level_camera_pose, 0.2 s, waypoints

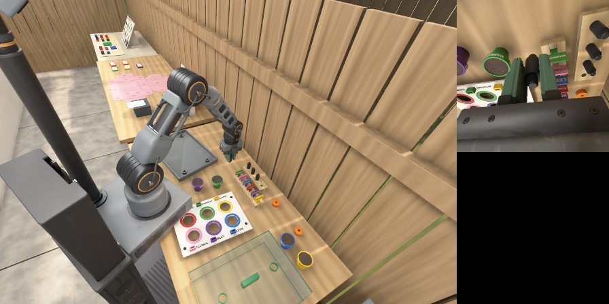R 54 757 795, 1 100 0, 90 0 43, 19. Base. Camera 1691, 4 67 74, 100 -6 0
R514689449501600500590500543019 B500500500

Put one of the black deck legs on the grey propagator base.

R486694461500600500591500542014
